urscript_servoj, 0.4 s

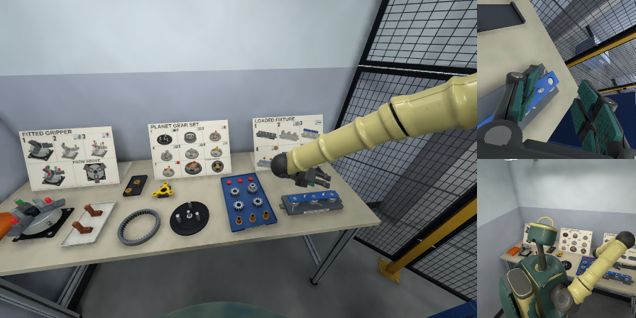R joints 124 7 43 110 76 88 109, 748 -76 148, 53 -65 -55, -40 -76 51, 56. Torso joints 653. Head 23 37. Camera 131 34 656, 74 31 -60, 39 -92 0
servoj([2.1623, 0.1165, 0.7541, 1.9255, 1.3330, 1.5339, 1.8982])
rq_move(127)
set_torso([0.653])
set_head([0.4002, 0.6411])

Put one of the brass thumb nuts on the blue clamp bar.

servoj([2.2451, 0.1270, 0.7176, 1.9920, 1.2855, 1.3963, 1.2164])
rq_move(126)
